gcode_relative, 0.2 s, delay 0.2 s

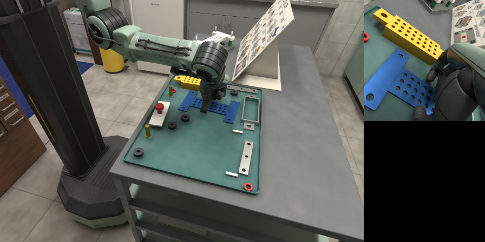R 588 2 892, 0 0 -100, 4 100 0, 33, tips 21 21 132, 21 92 133, 7 53 89, -13 49 79. Camera 703 -604 1370, -24 70 -68, 94 34 1

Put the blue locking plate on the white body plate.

G91 G1 X0.1 Y-0.3 Z-2.8 A0.0 B0.0 C0.0 S32.8
